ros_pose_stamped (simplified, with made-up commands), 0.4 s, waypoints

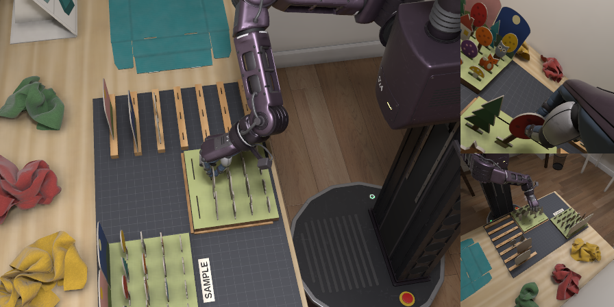R 502 45 119, 13 2 -99, 99 -10 12, 0, tips 13 32 104, 14 43 106, 6 37 58, -8 34 51, -18 34 47. Base. Camera 571 720 1206, -9 -55 -83, -99 16 0
pose: {position: {x: 0.5022, y: 0.0446, z: 0.1186}, orientation: {x: 0.741, y: 0.669, z: 0.053, w: 0.036}}
gripper: {position: 0.0000}
thumb: {thumb_x: 0.0125, thumb_y: 0.0321, thumb_z: 0.1040}
index: {index_x: 0.0139, index_y: 0.0434, index_z: 0.1055}
middle: {middle_x: 0.0056, middle_y: 0.0370, middle_z: 0.0580}
ring: {ring_x: -0.0080, ring_y: 0.0344, ring_z: 0.0514}
little: {little_x: -0.0180, little_y: 0.0336, little_z: 0.0468}
base: {forward: 0.0000, left: 0.0000, turn_left: 0.000}

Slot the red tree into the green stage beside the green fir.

pose: {position: {x: 0.5024, y: 0.0444, z: 0.1129}, orientation: {x: 0.741, y: 0.669, z: 0.053, w: 0.036}}
gripper: {position: 0.0001}
thumb: {thumb_x: 0.0134, thumb_y: 0.0367, thumb_z: 0.1027}
index: {index_x: 0.0148, index_y: 0.0393, index_z: 0.1035}
middle: {middle_x: 0.0056, middle_y: 0.0369, middle_z: 0.0586}
ring: {ring_x: -0.0081, ring_y: 0.0345, ring_z: 0.0512}
little: {little_x: -0.0178, little_y: 0.0336, little_z: 0.0470}
base: {forward: -0.0001, left: 0.0000, turn_left: 0.000}
